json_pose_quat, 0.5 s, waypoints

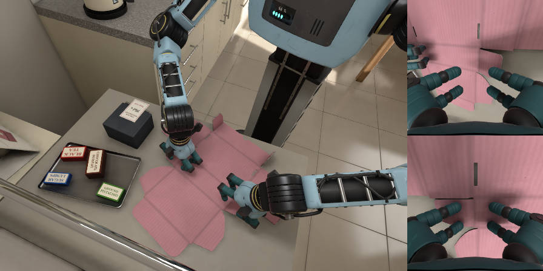R 446 -89 -1, 0 0 -100, 0 100 0, 39, tips 19 -28 112, 19 28 112, -19 28 112, -19 -28 112. L 458 130 57, -1 -37 -93, 1 93 -37, 39, tips 19 27 111, 19 -28 112, -19 -28 112, -19 28 112. Base. Camera 696 184 666, -46 -35 -81, -66 75 5
{"right": {"position": [0.446, -0.089, -0.001], "rotation": [0.000, -0.002, -1.000, 0.001], "gripper": 0.039, "thumb": [0.019, -0.028, 0.112], "index": [0.019, 0.028, 0.112], "middle": [-0.019, 0.028, 0.112], "ring": [-0.019, -0.028, 0.112]}, "left": {"position": [0.458, 0.130, 0.057], "rotation": [0.003, -0.005, -0.982, 0.189], "gripper": 0.039, "thumb": [0.019, 0.027, 0.111], "index": [0.019, -0.028, 0.112], "middle": [-0.019, -0.028, 0.112], "ring": [-0.019, 0.028, 0.112]}, "base": [0.000, 0.000, 0.000]}

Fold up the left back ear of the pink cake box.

{"right": {"position": [0.445, -0.089, -0.007], "rotation": [0.001, -0.002, -1.000, 0.001], "gripper": 0.043, "thumb": [0.019, -0.029, 0.113], "index": [0.019, 0.032, 0.114], "middle": [-0.019, 0.032, 0.114], "ring": [-0.019, -0.030, 0.114]}, "left": {"position": [0.459, 0.157, 0.009], "rotation": [0.002, -0.004, -0.981, 0.193], "thumb": [0.019, 0.027, 0.112], "index": [0.019, -0.029, 0.113]}, "base": [0.000, 0.000, 0.001]}
